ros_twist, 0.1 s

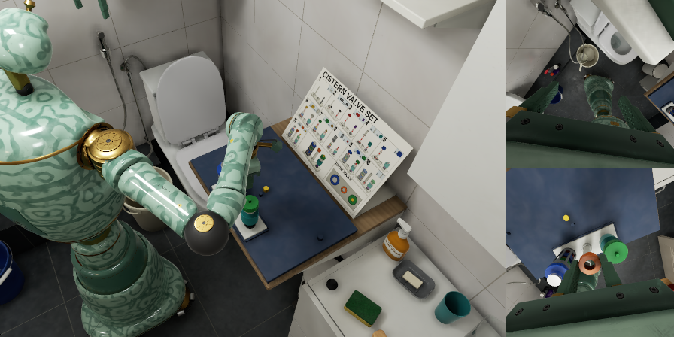R 263 -476 192, 1 -1 -100, -65 -76 1, 37. L 478 246 392, 0 0 -100, 0 -100 0, 110. Base. Camera -319 -826 1115, 53 30 -79, 50 -87 1

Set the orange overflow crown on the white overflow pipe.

right_twist: {linear: {x: -0.018, y: 0.038, z: -0.055}, angular: {x: 0.00, y: 0.00, z: 0.00}}
right_gripper: {position: 0.032}
left_twist: {linear: {x: 0.000, y: 0.000, z: 0.000}, angular: {x: 0.00, y: 0.00, z: 0.00}}
left_gripper: {position: 0.110}
cmd_vel: {linear: {x: 0.000, y: 0.000}, angular: {z: 0.00}}
